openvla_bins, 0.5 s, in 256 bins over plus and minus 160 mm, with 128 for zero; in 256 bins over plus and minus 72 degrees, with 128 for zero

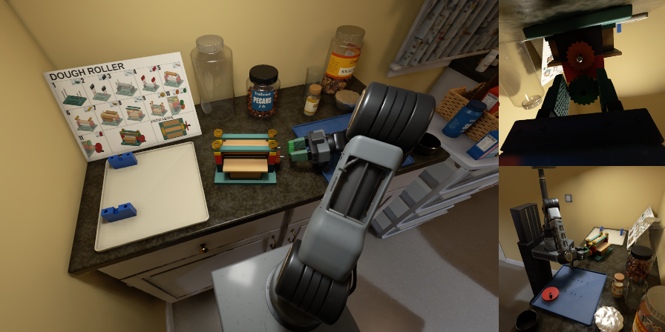R 145 -50 702, -96 16 21, 0 78 -63, 40. Base. Camera 602, 0 -63 -78

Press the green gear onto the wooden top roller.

119 128 128 128 127 128 82 128 128 128
